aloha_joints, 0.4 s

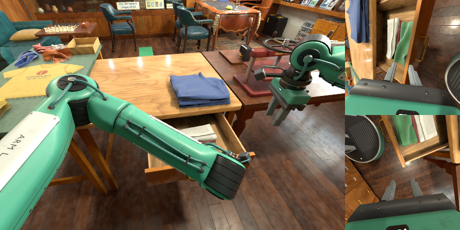R joints 109 75 -96 119 -80 99 -35, 463 -392 959, 0 0 -100, 98 -18 0, 40. L joints 93 -9 -104 115 53 -100 35, 413 -141 838, 65 0 -76, -76 0 -65, 34. Torso joints 513. Base. Head -8 42. Camera 134 -15 1311, 73 -10 -67, -14 -99 0
[1.617, -0.153, -1.807, 2.012, 0.929, -1.744, 0.614, 0.31, 1.895, 1.306, -1.667, 2.075, -1.392, 1.725, -0.616, 0.37, 0.513, 0.000, 0.000, 0.000, -0.140, 0.734]

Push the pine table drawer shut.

[1.616, -0.148, -1.808, 2.009, 0.928, -1.738, 0.609, 0.31, 1.892, 1.299, -1.669, 2.068, -1.393, 1.723, -0.617, 0.37, 0.513, -0.041, -0.012, 0.027, -0.140, 0.734]
